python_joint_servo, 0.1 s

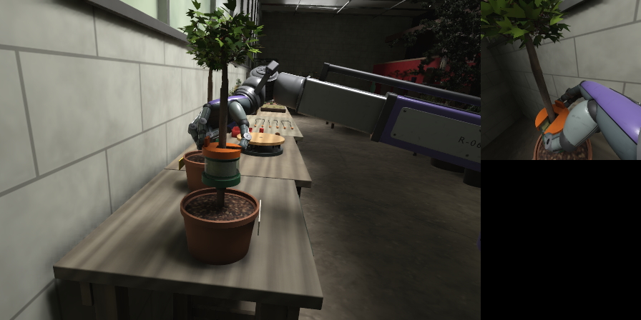R joints 7 100 143 62 -86 -17, 685 123 1059, -33 70 -63, 87 48 9, 61, tips 17 8 122, 24 85 123, 6 84 123, -8 29 64, -17 31 56. Torso joints 553. Base. Camera 507 596 1180, 27 -92 -29, -95 -30 5
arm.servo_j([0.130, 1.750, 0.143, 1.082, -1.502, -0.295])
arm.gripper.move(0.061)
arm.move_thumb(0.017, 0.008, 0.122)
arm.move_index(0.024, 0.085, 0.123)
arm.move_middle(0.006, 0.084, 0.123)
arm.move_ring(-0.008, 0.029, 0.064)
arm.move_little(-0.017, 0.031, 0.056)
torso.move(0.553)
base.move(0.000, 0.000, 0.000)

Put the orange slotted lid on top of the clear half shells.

arm.servo_j([0.132, 1.750, 0.143, 1.082, -1.504, -0.296])
arm.gripper.move(0.047)
arm.move_thumb(0.018, 0.011, 0.122)
arm.move_index(0.024, 0.083, 0.123)
arm.move_middle(0.006, 0.083, 0.122)
arm.move_ring(-0.008, 0.029, 0.063)
arm.move_little(-0.017, 0.031, 0.057)
